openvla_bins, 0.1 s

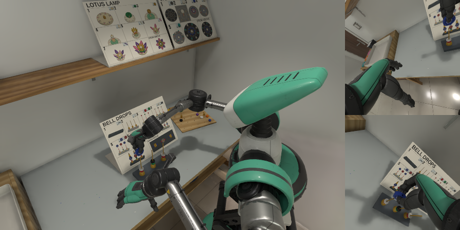R -161 165 974, -2 83 56, -71 -41 58, 7, tips 16 35 124, 23 57 126, 7 57 125, -10 43 56, -22 42 51. L -113 307 707, 0 83 56, 95 17 -26, 96, tips 15 12 123, 21 -106 124, 4 -106 125, -13 -107 122, -28 -104 102. Base. Camera 883, 0 -83 -56

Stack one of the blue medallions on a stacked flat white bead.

128 130 129 128 127 127 0 128 128 128 128 128 128 128 128 128 128 128 128 128 128 128 128 128 128 128 128 128 255 128 128 128 128 128 128 128 128 128 128 128 128 128 128 128 128 128 128
